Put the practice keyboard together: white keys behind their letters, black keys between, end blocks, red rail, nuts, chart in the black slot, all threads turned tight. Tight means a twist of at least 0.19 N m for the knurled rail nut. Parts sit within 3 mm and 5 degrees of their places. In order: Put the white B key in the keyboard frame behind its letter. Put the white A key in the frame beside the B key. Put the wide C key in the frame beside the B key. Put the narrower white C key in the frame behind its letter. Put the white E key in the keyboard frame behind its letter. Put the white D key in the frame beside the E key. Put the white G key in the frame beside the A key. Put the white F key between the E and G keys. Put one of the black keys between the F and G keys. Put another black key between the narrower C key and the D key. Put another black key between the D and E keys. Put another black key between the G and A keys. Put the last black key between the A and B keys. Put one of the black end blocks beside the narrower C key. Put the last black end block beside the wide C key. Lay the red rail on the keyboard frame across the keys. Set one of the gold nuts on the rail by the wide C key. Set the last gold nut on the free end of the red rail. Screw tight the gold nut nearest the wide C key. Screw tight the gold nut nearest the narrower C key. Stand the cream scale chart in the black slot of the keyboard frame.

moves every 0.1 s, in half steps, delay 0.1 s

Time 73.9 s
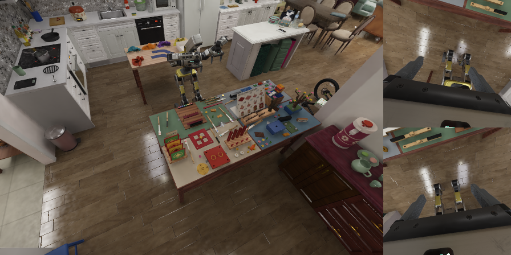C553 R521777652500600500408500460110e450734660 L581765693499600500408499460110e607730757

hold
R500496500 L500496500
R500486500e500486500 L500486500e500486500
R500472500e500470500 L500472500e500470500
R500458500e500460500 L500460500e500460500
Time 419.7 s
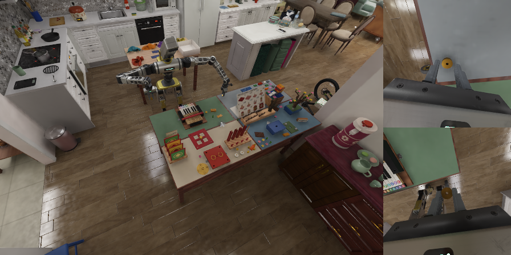C553 R405784550500600500406500465025e337741573 L610848639500600500508500400036e566753681

L500516500
L501510502
L500504500
hold
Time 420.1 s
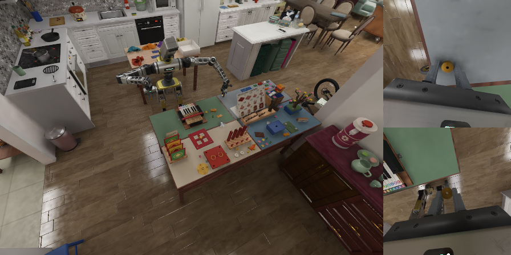C553 R405784550500600500406500465025e337741573 L610850639500600500508500400036e566754679

L500498500500500500464
hold
L500500500
hold
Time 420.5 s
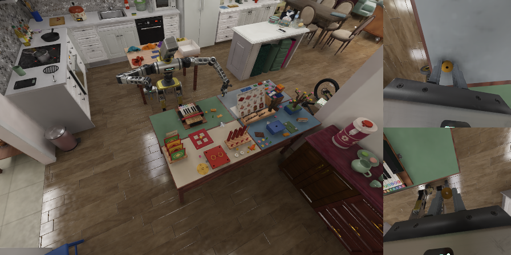C553 R404784550500600500406500465025e337741573 L610850639500600500508500400025e566754679

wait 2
R510504497499496498500 L500486500
R524510493501490497500 L499468498
R544520488501480495500 L498442497
R562530483499470491500 L493422492
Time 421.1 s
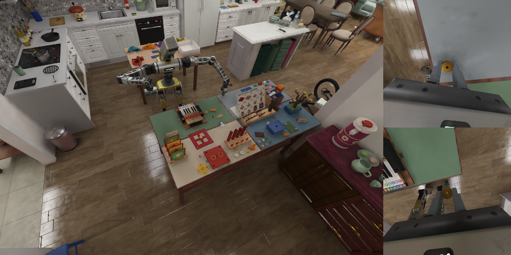C553 R410786549502600501409503458025e340741569 L610843639500600500507500400025e566752683

R580536478497462488500 L478418476500498500500
R593542472496458486500 L461430454500494500500
R599544471496456486500 L445456432501492502500
R599544471493454485500e570514461 L433480419501490502500
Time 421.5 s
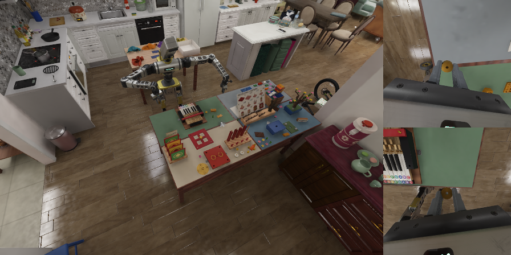C553 R429795543511599501427509432025e353744560 L602828629500600500511500401025e565751687

R599544471493454485500 L428490415500490500500
R599544471493456485500 L430492414500490500500
R599544471491456485500 L430492414500490500500
R599544471488456484500 L430492414498490501500e513496441
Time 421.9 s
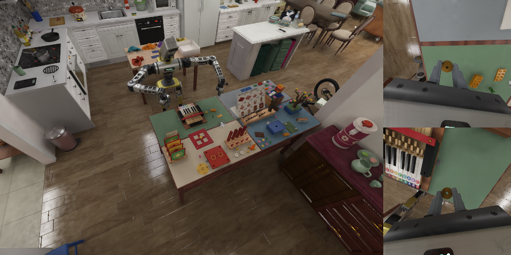C553 R451805537521598502455512411025e369749553 L587827610501600500519500402025e567752677

R599544471488456484500 L428492415498490501500
R599544471486456485500 L430492414500490500500
R597544472486458485500 L429494417500490500500
R593546472486460485500 L429492417500490500500
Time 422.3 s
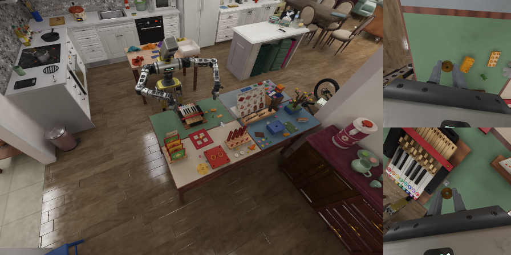C553 R473815531531595503488507401025e386757551 L571825592501600500526500403025e568752662

R574552476487466487500 L430490414498490501500
R554556481489476490500e549530508 L430492414498490501500
R531546489494488494500 L429492417500490500500e480498412
R510532497 L431490416500492500500e472498407
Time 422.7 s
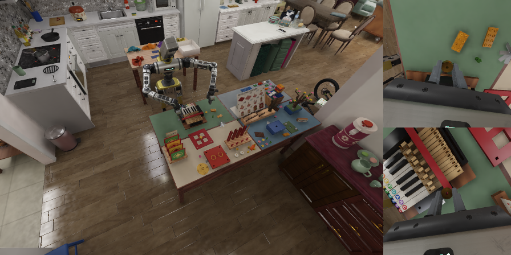C553 R485826528537593503507500400025e398764552 L555823573500600500534500406025e565752643

R501516497 L431492416500492500500e466500413
L432496417497490499500e461502416
R500500500 L441510428497492499500e459508424
L455526445500494500500
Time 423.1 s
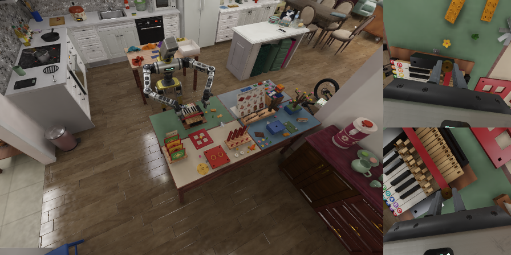C553 R485828528538593503507500400025e399765552 L541823555500600500540500408025e557753624

L474532469
L491530489
L499518498
hold
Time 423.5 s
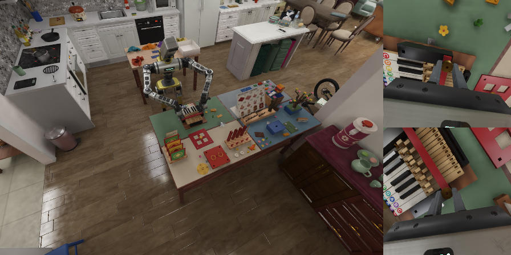C553 R485828528538593503507500400025e399765552 L537829551500600500541500409025e554756619

hold
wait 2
R498502501
R497504499
R499508498
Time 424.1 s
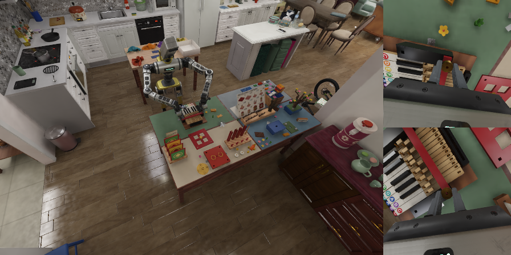C553 R485829528538593503507500400025e398765552 L537829551500600500541500409025e554756619

R499508498
R500508500
R500508500
R501508502
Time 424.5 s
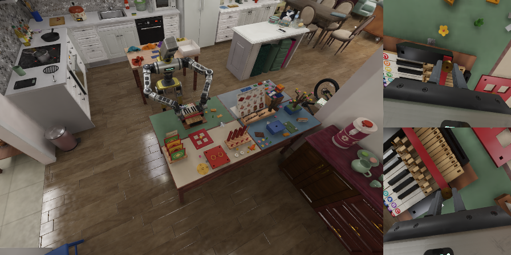C553 R485830527538593503507500400025e399766553 L537829551500600500541500409025e554756619

R500512500
R500500500
hold
hold
hold
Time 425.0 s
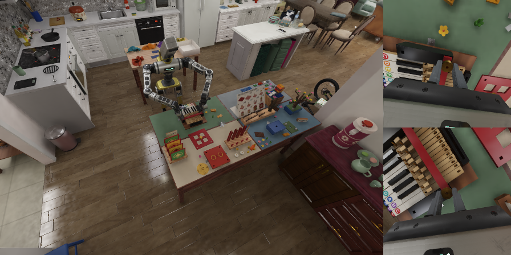C553 R485830527538593503507500400025e399766553 L537829551500600500541500409025e554756619

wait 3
R500498500
R500496500
R500494500
R501496502
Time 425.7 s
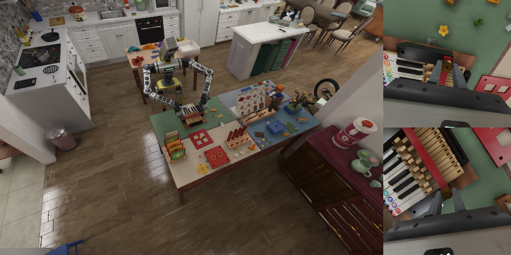C553 R485829527538593503507500400025e398766553 L537829551500600500541500409025e554756619

R501502502
R502508499
R500510500
R500508500
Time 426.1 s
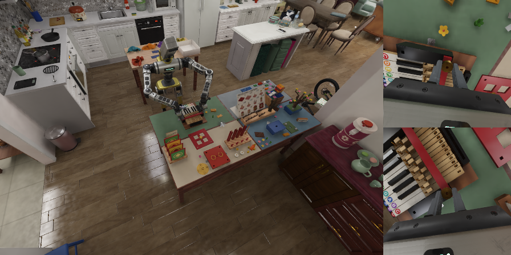C553 R485831528538593503507500400025e399766553 L537829551500600500541500409025e554756619

R500508500
R500508500
hold
hold
hold
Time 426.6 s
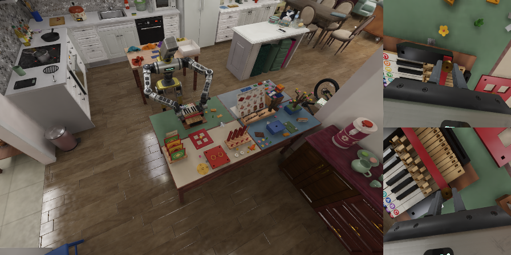C553 R485832528538593503507500400025e399767553 L537829551500600500541500409025e554756619

L499500498
L495502499
L495506499
L495508499
L497510499
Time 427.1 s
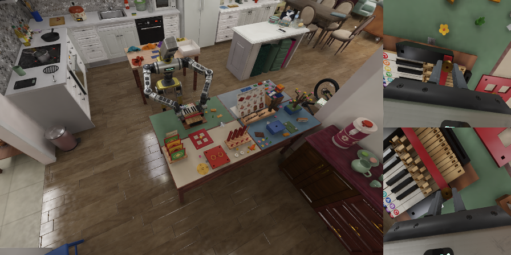C553 R485832528538593503507500400025e399767553 L536830551500600500541500409025e553757619

L500510500
L500510500
L500510500
L500508500
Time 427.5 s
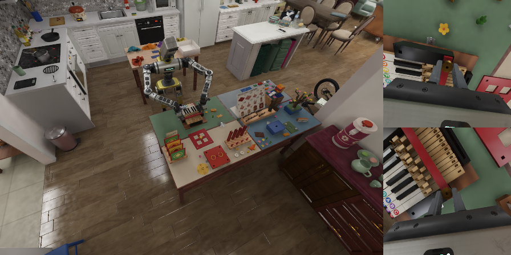C553 R485832528538593503507500400025e399767553 L537832551500600500541500409025e553758619

L498504501
hold
hold
R500500500
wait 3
R500500500500500500512
hold
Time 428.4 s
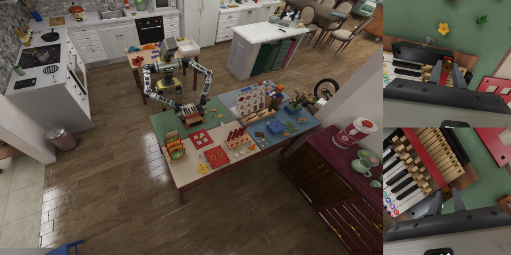C553 R485832528538593503507500400030e399767553 L537833551500600500541500409025e553758618

hold
hold
R500500500498498501500
R500502500497490502500
R500502500493478504500
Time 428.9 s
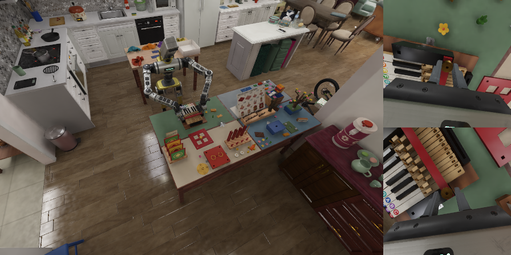C553 R485832527537593502509499400037e400767553 L537833551500600500541500409025e553758618

R500502500486464508500
R500502500481452511500
R500502500480444514500
R500502500480438514500
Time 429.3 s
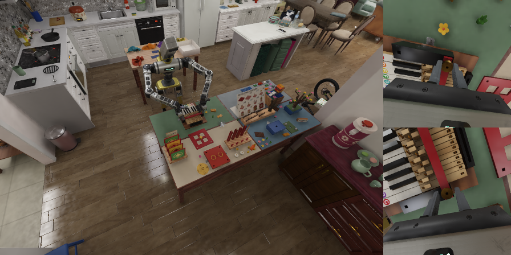C553 R485832528530595502538490408037e404766554 L537833551500600500541500409025e553758618

R500500500481434516500
R498500501484434516500e534484505
R500500500486434515500
R500500500488434514500
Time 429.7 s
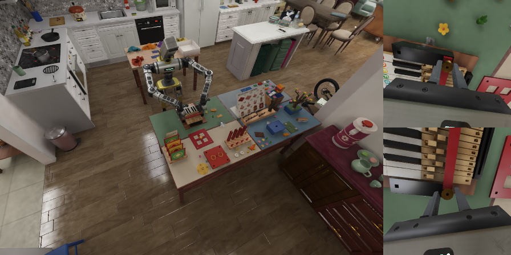C553 R485833528518598502578487439037e412763555 L537833551500600500541500409025e553758618

R500502500490434515500
R500502500493436516500
R500500500495440515500
R500500500496450512500
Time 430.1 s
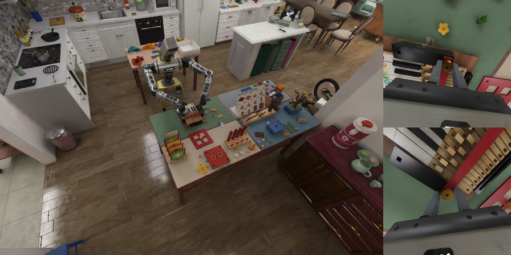C553 R485833528506600501599495484037e419763558 L537833551500600500541500409025e553758618

R500500500498466508500
R500500500499480505500
hold
hold
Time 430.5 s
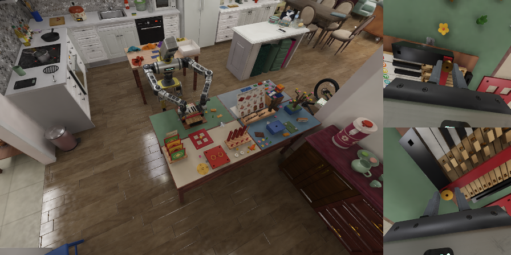C553 R485833528500600500600500507037e422763559 L537833551500600500541500409025e553758618

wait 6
R500500500500500500463
hold
R498500501
hold
hold
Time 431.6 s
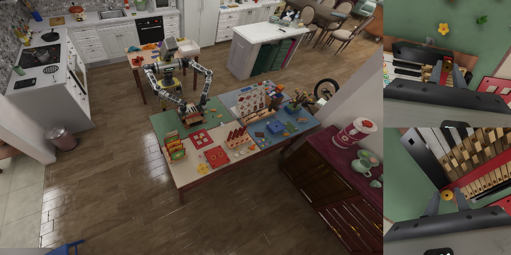C553 R485833528500600500600500507035e422763559 L537833551500600500541500409025e553758618

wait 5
R500500500
R500502500
hold
hold
R500502500500522500500e500494500 L498502501500524500500
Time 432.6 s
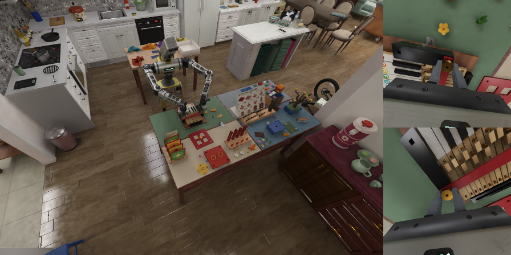C553 R485833528500600500600500507025e422763559 L537833551500600500541500409025e553758618

R500502500500550500500 L498502501500550500500
R500502500500576500500 L498502501500578500500
R500502500500594500500 L498502501502600499500
R500502500499602498500 L498502501502608499500e499496498
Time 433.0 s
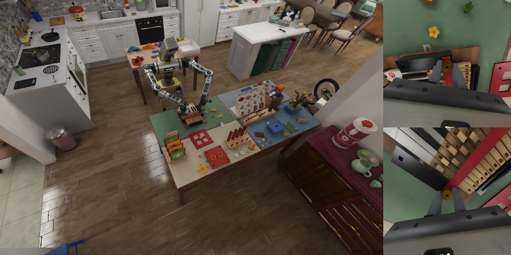C553 R485833528500600500590500456025e422763559 L537833551501600500488500401025e553759619

R500502500499602498500 L498502501503610501500
R500502500500602500500e503496501 L498502501503610501500
R500502500499598498500 L498502501503604501500
R500502500499574498500 L498502501503578501500
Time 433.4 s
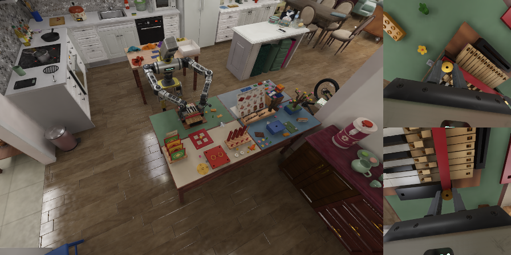C553 R485833528500600500535500406025e422762559 L537833551500600500420500441025e553758619

R500502500500550500500 L498502501502552499500
R500502500500538500500 L498502501502540499500
R500502500499534498500 L498502501502536499500e498494497
R500502500499534498500 L498500501502536499500
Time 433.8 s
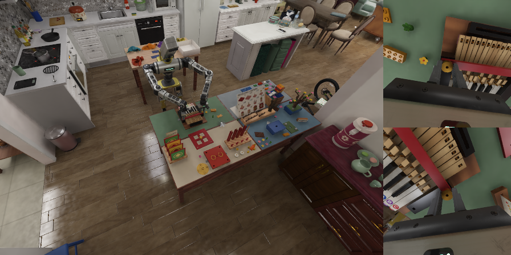C553 R485833528500600500503500400025e422763559 L537833551500600499404500471025e553758619

R500502500500538500500 L498500501502542499500
R500502500500562500500 L498500501502566499500
R500502500499588498500e496496498 L498500501502592499500
R500502500499600498500 L498500501502606499500
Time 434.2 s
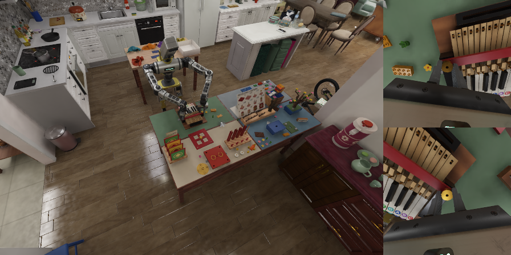C553 R485833528500600500457500410025e422763559 L537833551500600499402500520025e553758619

R500502500500604500500 L498500501503610498500e496498493
R500502500500604500500 L498500501503610498500
R500502500499602498500 L498500501502610499500
R500502500500602500500e497498499 L498500501502610499500e497496499
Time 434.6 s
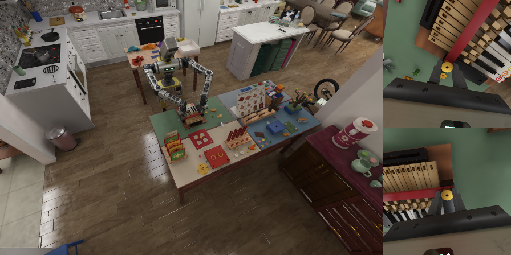C553 R485833528500600500406500466025e422763559 L537833551500600500449500586025e553758619

R500502500500604500500 L498500501502610499500
R500502500500604500500 L498500501502608499500
R500502500500604500500 L497500502502608499500e500496500
R500500500500604500500 L497500502502610499500
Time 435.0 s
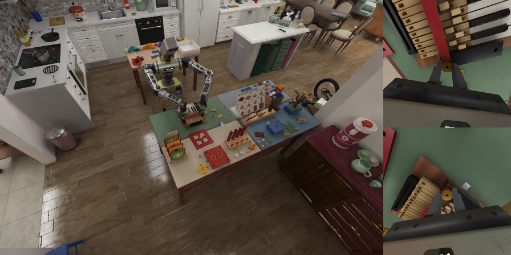C553 R485833528500600500409500542025e422763559 L537833551501600500528500596025e553758618

R500500500500604500500e500498500 L497500502503610501500
R500500500500602500500 L497500502503610501500
R500500500500602500500 L497500502503610501500e498496497
R500500500500604500500 L497500502503610501500
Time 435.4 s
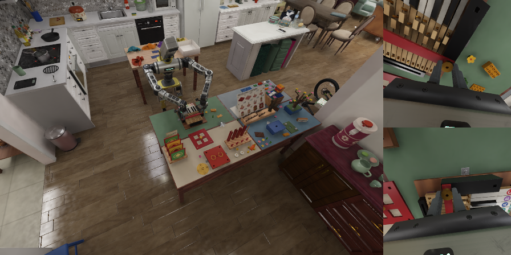C553 R485833528500600500465500594025e422763559 L537833551500600499590500544025e553757619

R500500500500596500500 L497500502502602499500
R500500500500560500500 L497500502503562498500
R500500500500522500500 L498500501503522498500
hold
